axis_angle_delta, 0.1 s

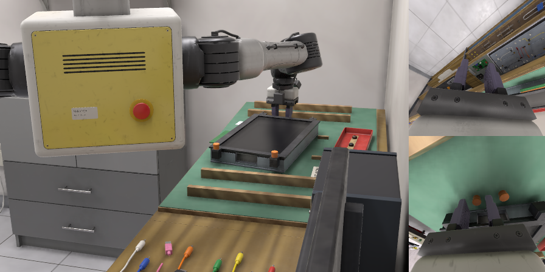R 606 -544 48, 0 0 -100, -54 -84 0, 34. L 437 -38 118, 0 0 -100, 29 -96 0, 34. Base. Camera -1180 -50 586, 94 -12 -31, -13 -99 -2

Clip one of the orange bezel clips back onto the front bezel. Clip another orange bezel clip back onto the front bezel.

right position: 0.0 0.0 -1.5; rotation: -0.08 0.17 0.98 0.2; gripper: 0.7
left position: 0.0 0.0 0.0
base: 0.0 0.0 0.0
